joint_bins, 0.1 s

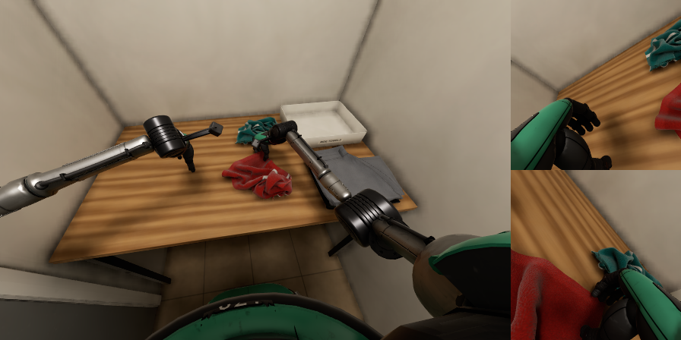R joints 42 13 -28 64 30 -57 -7, 648 -137 28, 2 1 -100, 91 41 2, 46, tips 15 16 124, 21 77 125, 4 77 125, -13 78 121, -28 80 110. L joints 67 45 -74 116 31 -88 82, 515 116 165, 6 3 -100, -96 -26 -6, 47, tips 15 -16 124, 21 -78 125, 4 -78 125, -13 -79 121, -28 -80 110. Torso joints 306. Base. Head -9 46. Camera 120 -34 561, 63 -9 -77, -15 -99 0

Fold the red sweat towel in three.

128 128 128 128 128 128 128 122 128 128 128 128 128 128 128 128 128 128 128 128 128 128 128 128 128 128 128 128 128 128 126 128 128 128 128 128 128 128 128 128 128 128 128 128 128 128 128 128 128 128 128 128
